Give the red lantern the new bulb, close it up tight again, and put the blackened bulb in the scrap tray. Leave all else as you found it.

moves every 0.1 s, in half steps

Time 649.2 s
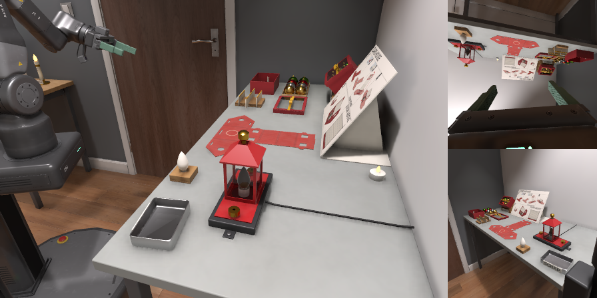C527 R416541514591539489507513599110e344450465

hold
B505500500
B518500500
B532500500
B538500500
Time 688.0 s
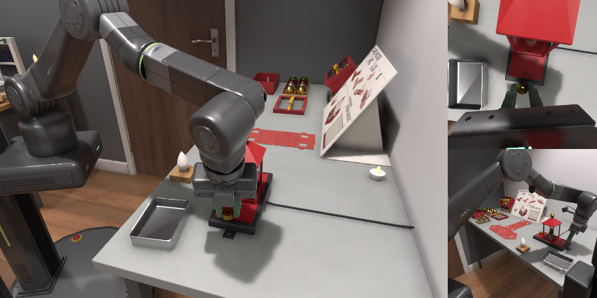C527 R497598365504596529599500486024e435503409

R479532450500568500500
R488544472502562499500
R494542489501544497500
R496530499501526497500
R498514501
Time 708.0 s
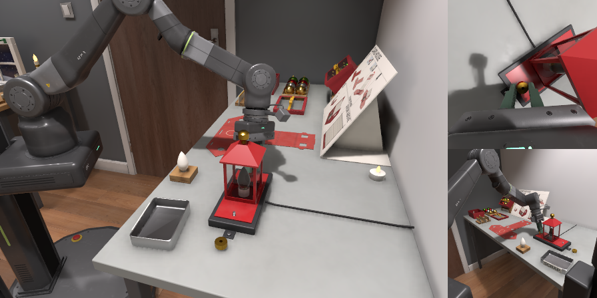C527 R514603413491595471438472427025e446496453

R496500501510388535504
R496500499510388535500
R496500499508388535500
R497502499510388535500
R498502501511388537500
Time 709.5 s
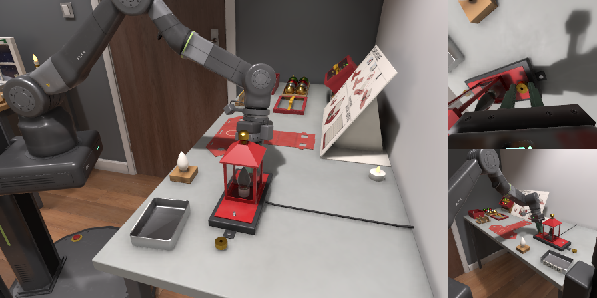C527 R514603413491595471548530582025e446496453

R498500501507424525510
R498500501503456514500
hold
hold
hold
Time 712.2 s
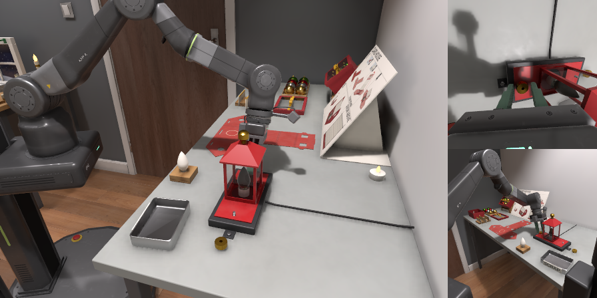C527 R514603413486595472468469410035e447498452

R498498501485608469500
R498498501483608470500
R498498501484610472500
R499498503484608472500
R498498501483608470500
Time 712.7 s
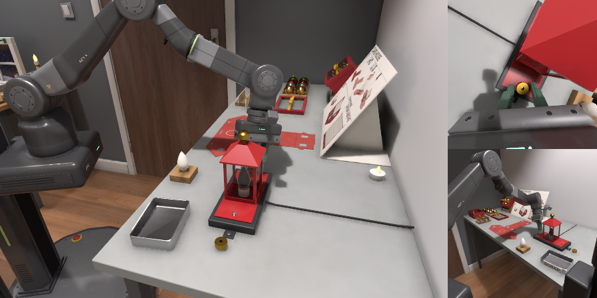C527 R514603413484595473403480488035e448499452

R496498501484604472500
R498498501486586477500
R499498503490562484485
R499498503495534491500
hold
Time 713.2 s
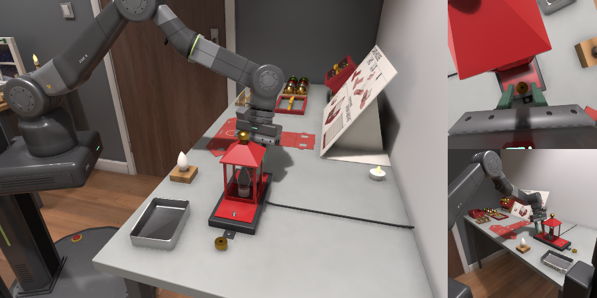C527 R514603413483595474415499553035e448499452

hold
hold
hold
R498500501500496500500
R498500501504478505495
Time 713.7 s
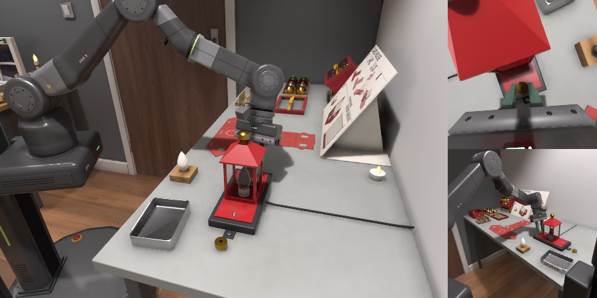C527 R514603413483595474416500554024e448499452

R498500501508454512500
R498498501511430519500
R496498501515412525500
R496498501516406528500
R496498501517404530500
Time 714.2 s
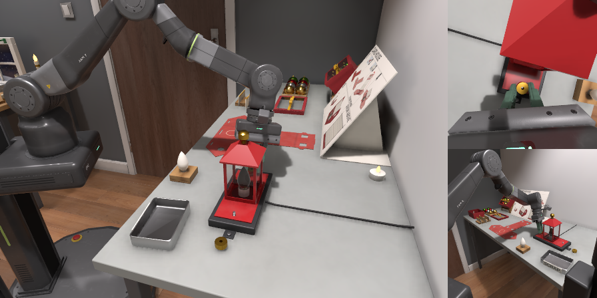C527 R514603413485595474402481489025e448499452

R496500501517404530500
R496500501516404528500
R496500501516404528500
R496502501516402528500
R496502499516402528500
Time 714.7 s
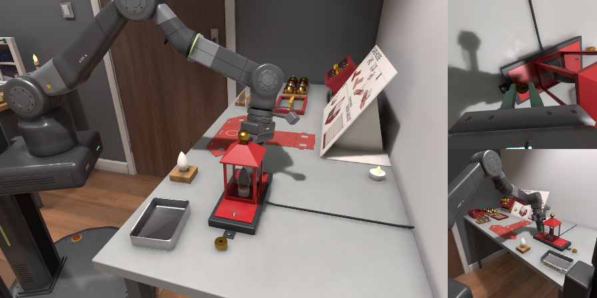C527 R514603413484595474448470420025e448499452

R496502499516404528500
R496502499516404528500
R496502499515404526500
R496502501515404526500
R496502501515402526500
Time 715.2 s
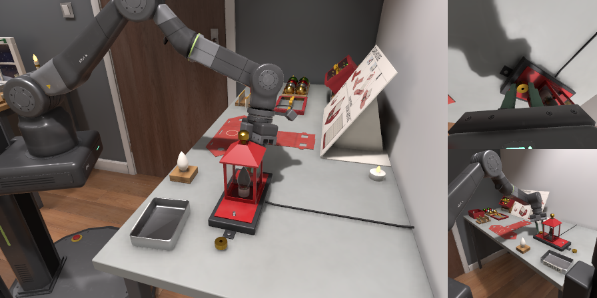C527 R514602413483595474548485413024e448499452

R497502499512402523500
R497502499508402518500
R497498499504400511500
R498496501501402504500
R498494501500418500500
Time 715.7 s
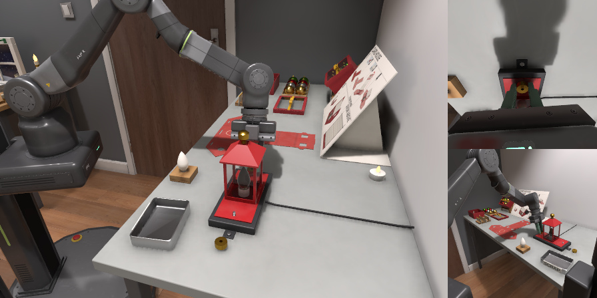C527 R514603413496595470599500487024e444493453

R498494501498440501500
R498496501498468501500
R500498500500488500500
hold
R498496501
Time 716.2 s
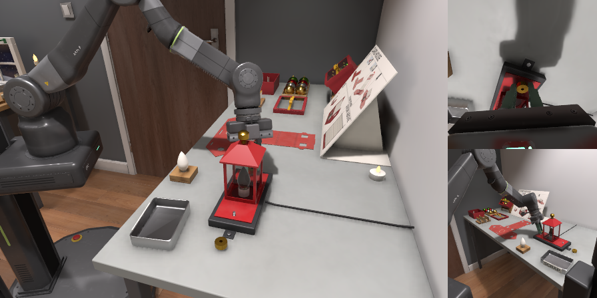C527 R514602413505595469599500516024e442490453

hold
R498496501
R498494501
R498488501
R498482501
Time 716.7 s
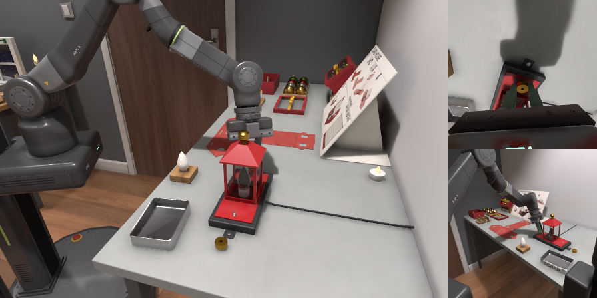C527 R514601413505595469599500516024e441489453

R499482503
R501484510
R509490531
R514498552
R518510566
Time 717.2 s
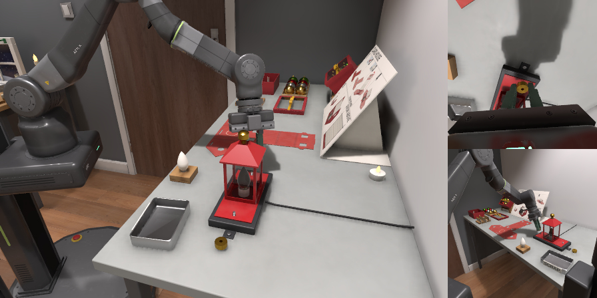C527 R516598419505595469599500516024e441489457

R519518567
R516532552
R508542529
R501542510
R499530503
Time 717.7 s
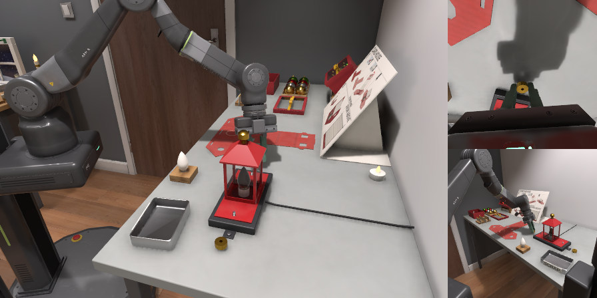C527 R520606430505595469599500516024e446495463

R498516501
R498504501500500500514
hold
hold
hold
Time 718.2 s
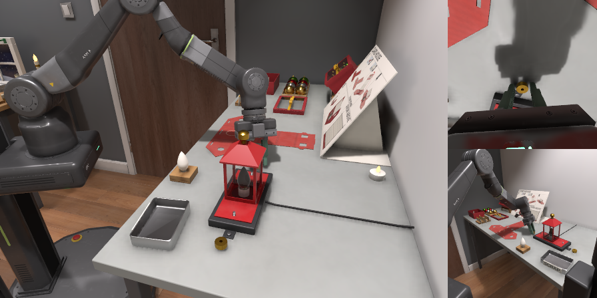C527 R520609430505595469599500516038e446496463

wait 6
R500498500
hold
hold
hold
R498496501500500500505
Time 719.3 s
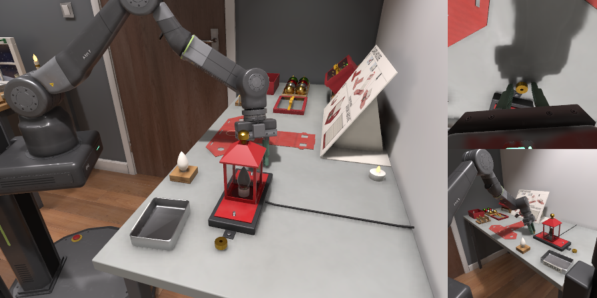C527 R520609430505595469599500516038e447496463

R496490501499502498500
R492470507501504496500
R487448511502510493500
R474430505504528482500
R458424493508550468500
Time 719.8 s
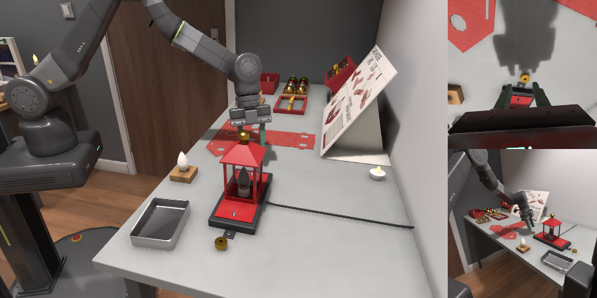C527 R516597431510595470599489500043e440488463

R442420480515568457500
R433422472520580449500
R434426468526584447500
R439428464530584447500
R459432449536584450500
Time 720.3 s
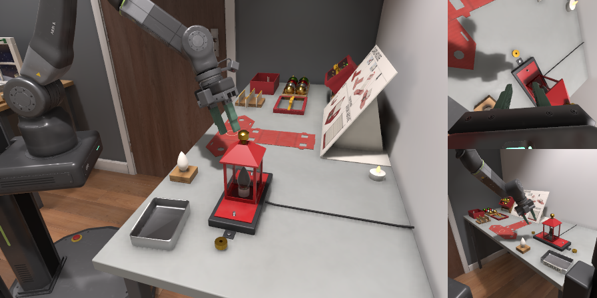C527 R500577423535590475557458429043e414466458

R480438435540582450500
R500444422544578451500
R510448414547576452500
R517458416547568458500
R523472424541554465500
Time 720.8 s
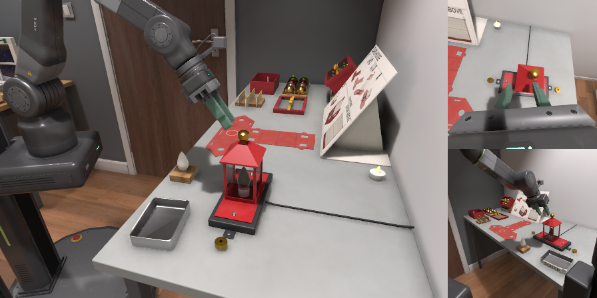C527 R501565403555581479486484402043e404461449

R525498445528534476500
R528520465513516487500
R523526481505506496500
R516522492
R508512497
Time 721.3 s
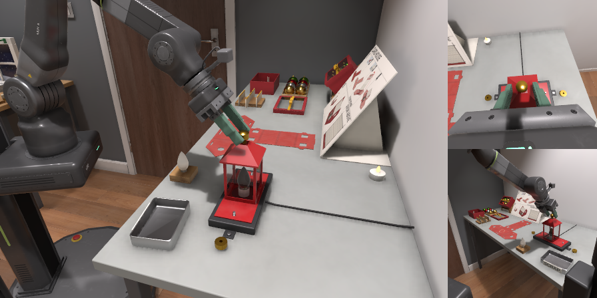C527 R508568393561577480468501405043e410465444

R503504501
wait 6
R497498503
hold
hold
hold
R498498501500500500473
hold
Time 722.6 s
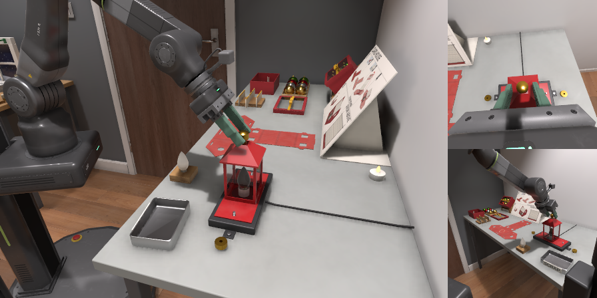C527 R508569394560577480469500405043e411466443

hold
hold
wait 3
R498496501499500498490
R498488501
R498478501
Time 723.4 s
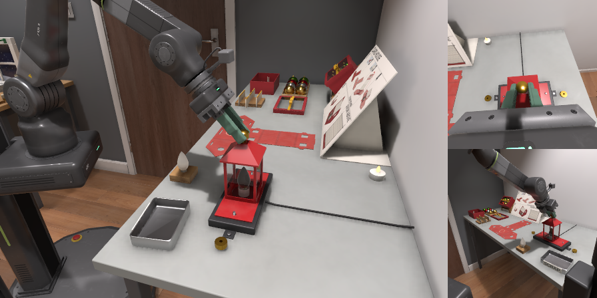C527 R508569393561577480469500405023e411466443

R496460501
R497440503
R498422501
R499412498
R506422485
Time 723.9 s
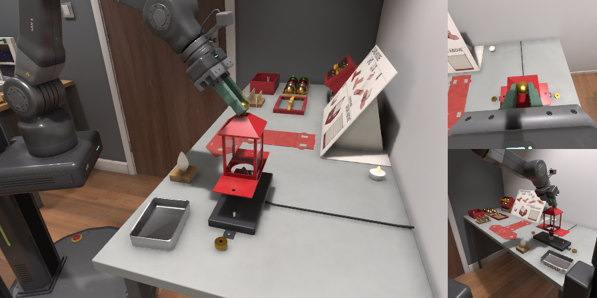C527 R508550393561577480469500405023e403461446

R517442464
R530468439
R541490416
R546506406
R546516406
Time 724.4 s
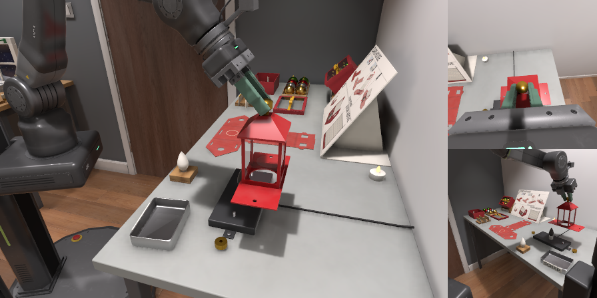C527 R519546373561577481469500405023e411467437

R541530416
R536550426
R527566442
R517576463
R508574480
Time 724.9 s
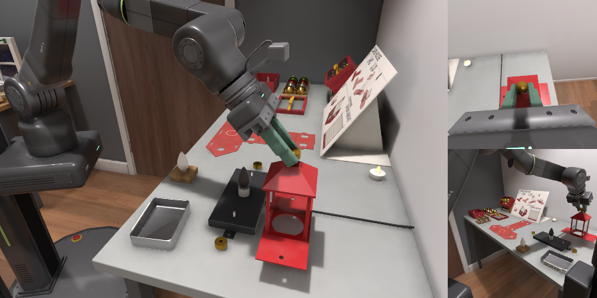C527 R527563356561577480469500405023e424481424

R502566493
R498548501
R497530503
R497514503
hold
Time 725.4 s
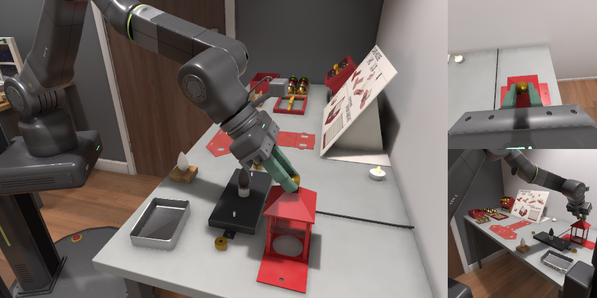C527 R527574355561577480469500405023e428486422

R499500503498500501520
hold
R497498503500500500500
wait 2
R498498501
hold
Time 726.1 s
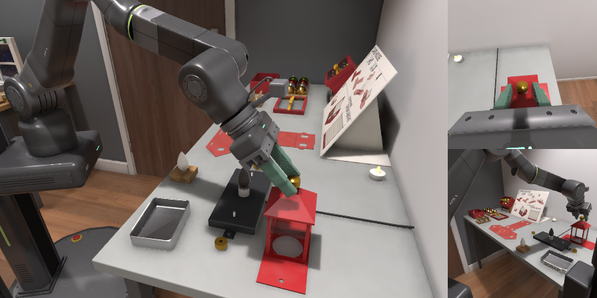C527 R527574356561577480469500405043e428486422

hold
hold
R497494503
R493490505
R482480510504504501500
R472470516509510501500
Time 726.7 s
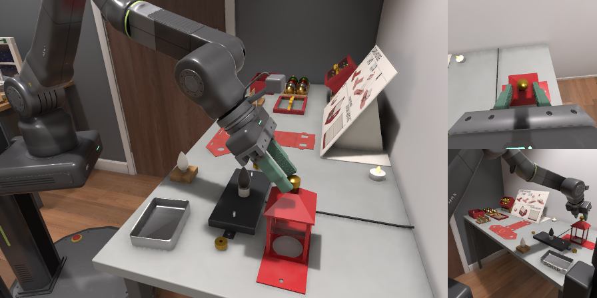C527 R525571357560578480466502406043e427485422

R469470526522528501500
R468482536537546502500
R473494543547564503500
R475502545554576503500
R478506548554582504500
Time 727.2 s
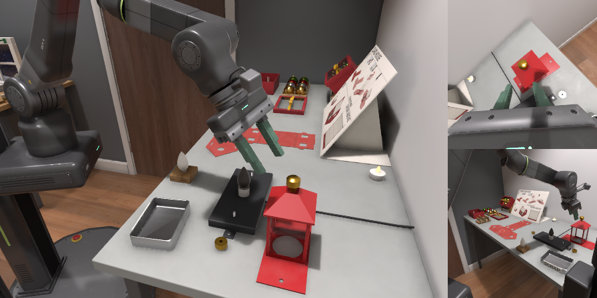C527 R518569367548586483424532444043e423479428

R476506548553584507500
R476506548549586506500
R476506548545588508500
R476506548541590509500
R478506548536592511500
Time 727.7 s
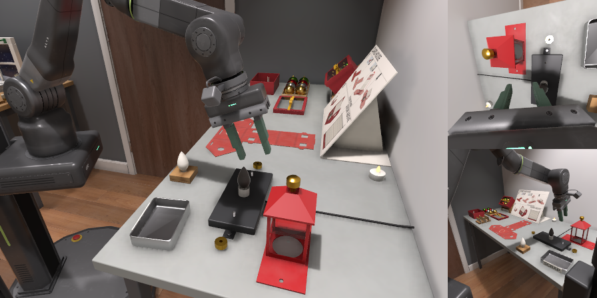C527 R513571378532594489409533523043e424477433

R478508548532594514500
R480512545530594513500
R484520539526596514500
R487528536522596516500
R491538530518592515500
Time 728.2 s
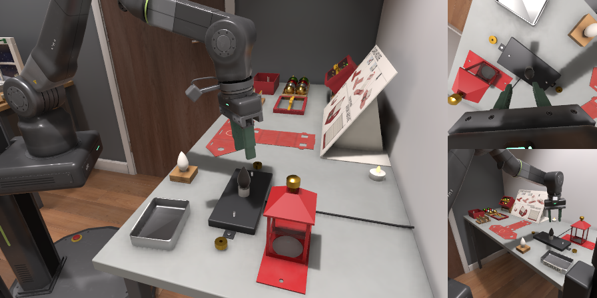C527 R508577391509599497470506595043e429480436

R494544525513586514500
R495552516508564512500
R496556512503540509500
R496556508501520504500
R498554505
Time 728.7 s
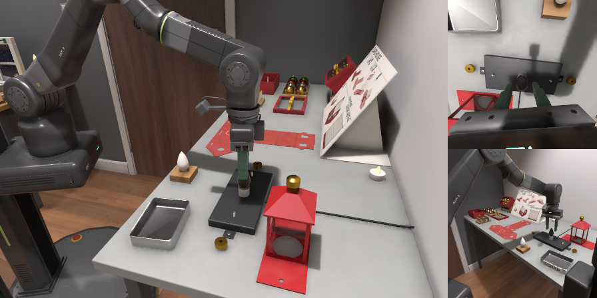C527 R508592394500600500512500599043e436488435

R498542501500500500500
R498530501
R498514501
hold
hold
R499498503
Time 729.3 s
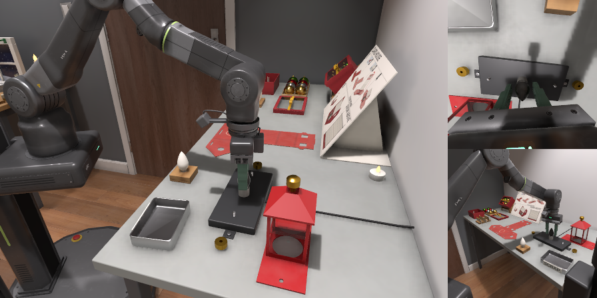C527 R508598394500600500512500599043e439491434

hold
hold
R498498501500500500482
hold
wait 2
R499498503500494500500
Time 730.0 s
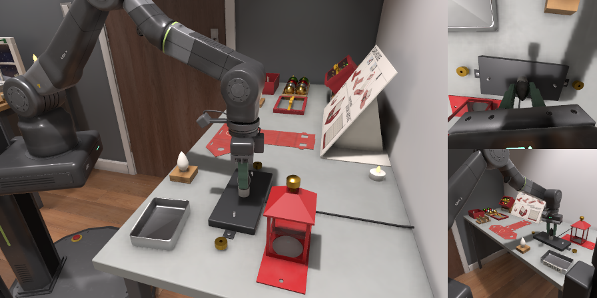C527 R508598394500600500512500599029e439491434

R499498503500468500500
R498498501500438500496
R498498501500410500500
R498498501500392500500
R499498503500384500500
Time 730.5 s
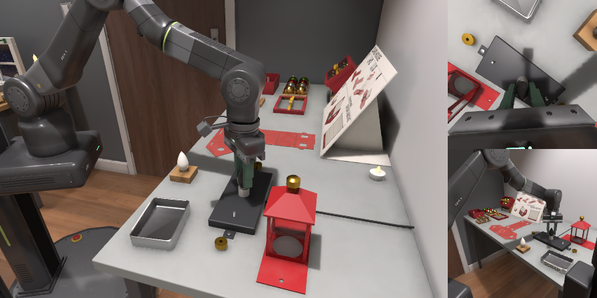C527 R508598394500600500460500592029e439492434

R499498503500384500500
R499498503499382498500
R499498503499382498500
R499498503500382500500
R499498503500382500500
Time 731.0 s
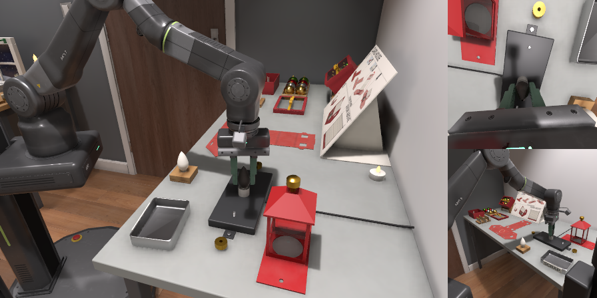C527 R508598394500600500400500494029e439492434

R499498503500382500500
R499498503500384500500
R498498501499384498500
R498498501499382498500
R499498503498382501500
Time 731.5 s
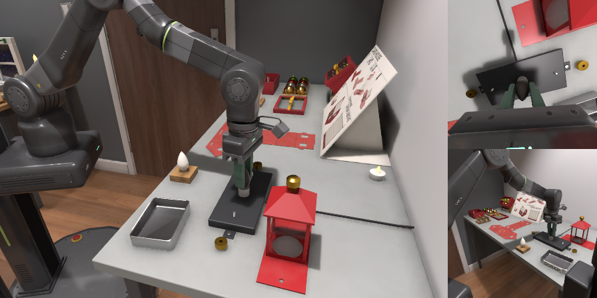C527 R508598394500600500460500408029e439491434

R499498503498382501500
R498498501500382500500
R498498501500382500500
R498498501500382500500
R498498501500382500500
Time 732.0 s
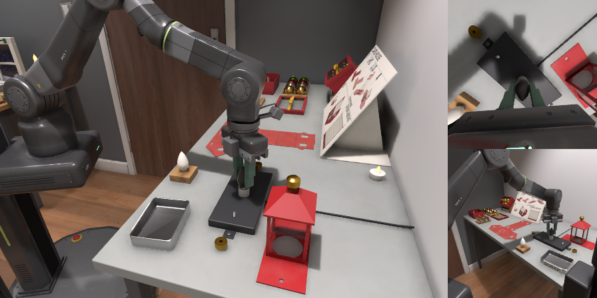C527 R508598394500600500565500424029e439492434

R498498501499384498500
R498498501499384498500
R498498501498382501500
R498498501497382499500
R498498501499382498500
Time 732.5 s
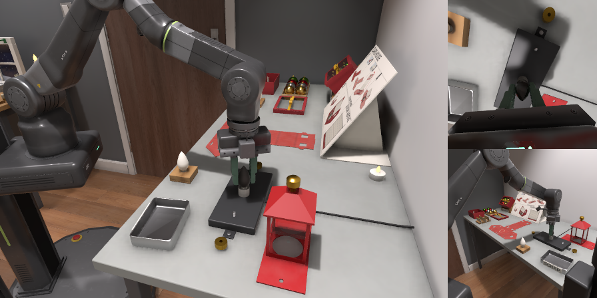C527 R508598394500600500597500524029e439491434

R498498501500386500500
R498498501500400500500
R498498501500422500511
R498498501499456498500
hold
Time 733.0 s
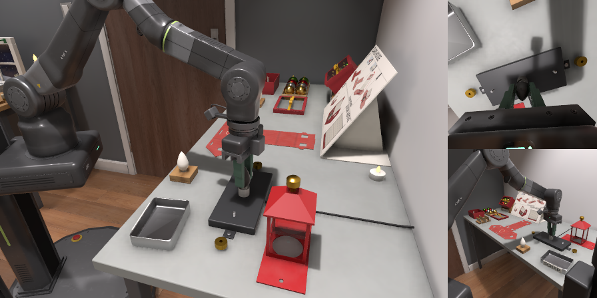C527 R508597394500600500551500586029e438491434

R499498503500498500500
hold
hold
hold
R498498501
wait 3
R499498503500532500500
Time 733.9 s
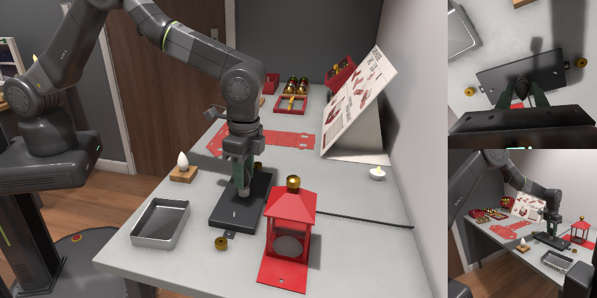C527 R508598394500600500550500587040e439491434

R497498503500566500500
R497498503500590500500
R498498501500608500500
R498498501500616500500
R498498501500618500500
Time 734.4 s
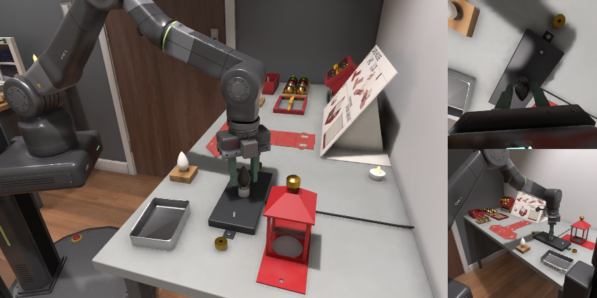C527 R508598394500600500598500518040e439491434

R499496503500618500500
R499498503500618500500
R498498501500616500500
R498498501500616500500
R498498501500618500500
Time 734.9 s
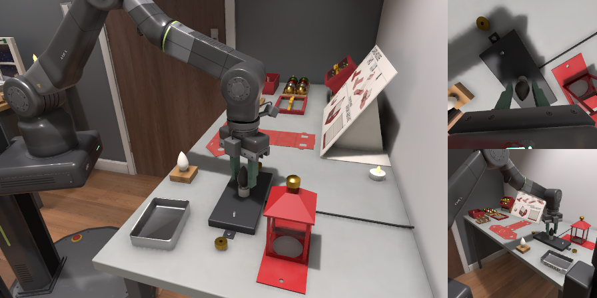C527 R508597394500600500561500420040e439491434

R497498503500618500500
R497498503500618500500
R498498501500618500500
R498498501500618500500
R498498501499618498500
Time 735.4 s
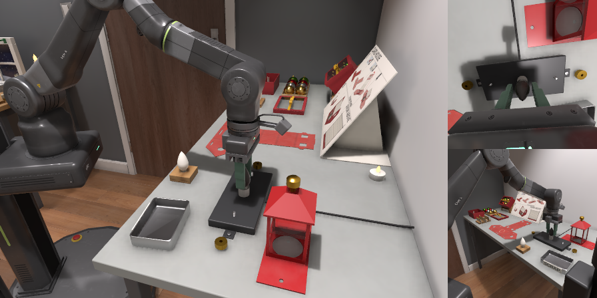C527 R508598394500600500465500406040e439491434

R499498503499616498500
R499498503500616500500
R498498501502618499500
R498498501502618499500
R496496501500618500500
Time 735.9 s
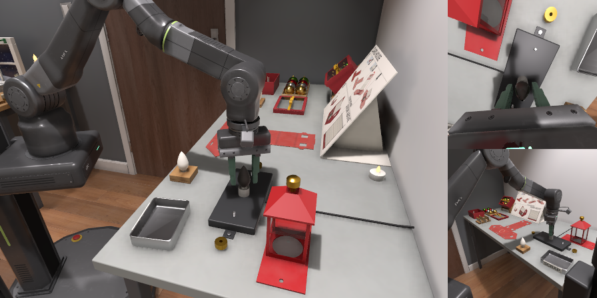C527 R508598394500600500400500500040e439491434

R499498503500618500500
R499498503499616498500
R498498501499616498500
R498498501500618500500
R498498501500616500500
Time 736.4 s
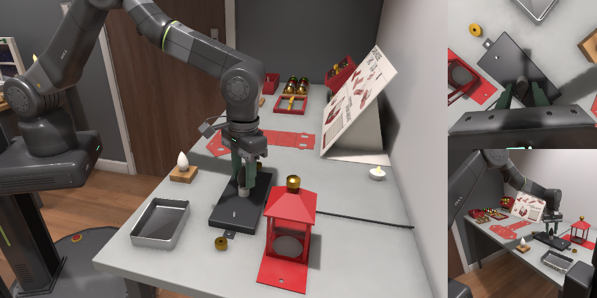C527 R508597394500600500455500589040e438491434

R499498503500600500500
R497498503500578500485
R499498503500544500500
R498498501
R498498501499502498500
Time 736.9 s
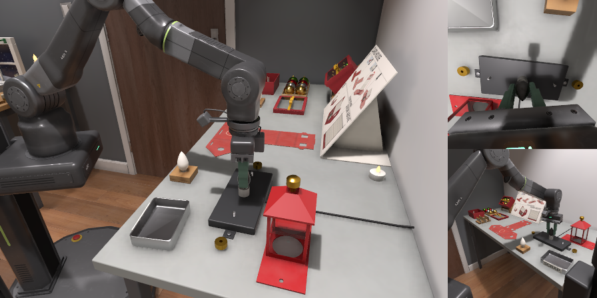C527 R508598394500600500512500599029e439491434

R498498501499494498500
R499498503500468500495
R499498503500438500500
R499498503500410500500
R499498503500392500500
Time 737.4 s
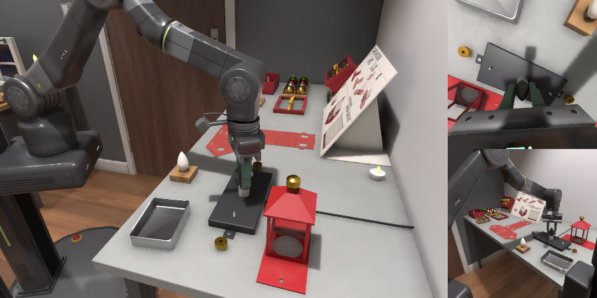C527 R508597394500600500470500595029e439491434

R498498501500384500500
R498498501500382500500
R499498503500382500500
R499498503497384499500
R499498503499384498500
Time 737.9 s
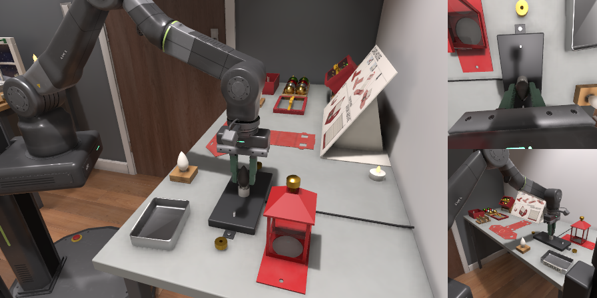C527 R508597394500600500401500517029e438491434

R499498503500382500500
R499498503500382500500
R499498503500382500500
R498498501500382500500
R498498501500382500500
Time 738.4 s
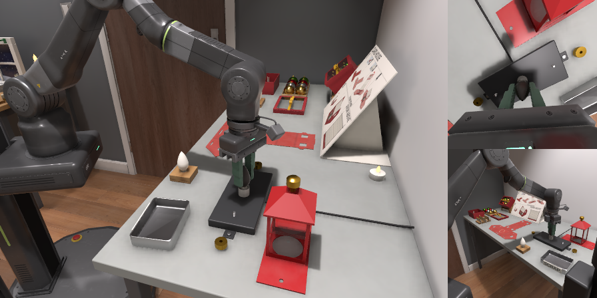C527 R508597394500600500441500419029e438491434

R499498503500382500500
R499498503498382501500
R499498503499384498500
R499498503500384500500
R498498501498382501500
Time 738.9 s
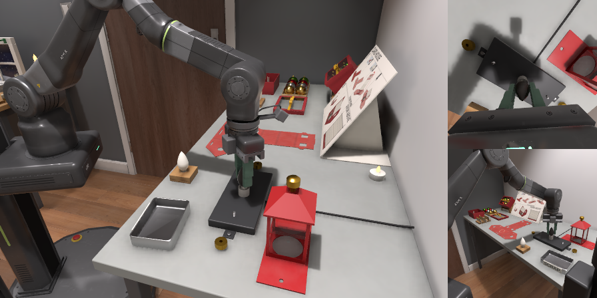C527 R508597394500600500546500411029e438491434

R498498501499382498500
R499498503499382498500
R499498503498382501500
R499498503498382501500
R499498503499382498500
